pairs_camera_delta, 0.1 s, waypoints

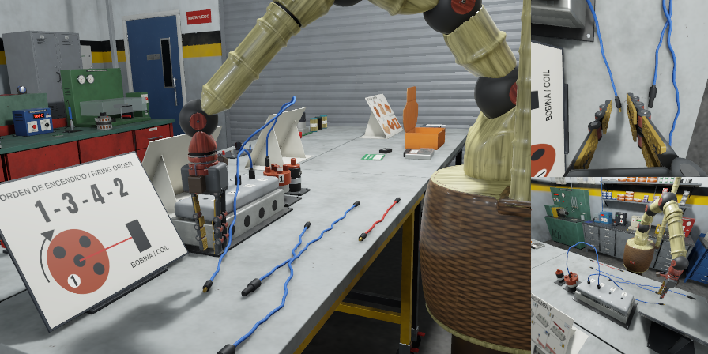R -122 145 1086, 7 97 25, 93 3 -35, 30. Base. Camera 480, -4 -97 -22

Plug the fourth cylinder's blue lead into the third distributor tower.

position x=-9 y=+24 z=-8 rotation rx=-2.3 ry=-9.9 rz=-1.4 | base forward=+0 left=-1 turn_left=+0.0
